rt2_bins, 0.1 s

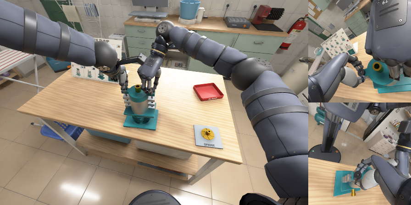R 525 -44 238, 0 0 -100, -72 69 0, 21, tips 16 28 124, 25 63 125, 6 64 125, -10 43 56, -22 42 51. L 555 77 237, 0 0 -100, -100 -2 0, 21, tips 14 -28 124, 24 -64 125, 7 -64 125, -10 -42 56, -22 -42 51. Base. Head -6 48. Camera 129 -10 586, 67 -7 -74, -11 -99 0

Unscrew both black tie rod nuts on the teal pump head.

0 128 127 128 129 128 95 188 128 127 128 128 130 127 128 129 128 128 128 128 128 128 128 128 129 128 129 129 94 187 128 130 128 128 127 128 128 127 128 128 128 128 128 128 128 128 128 128 128 128
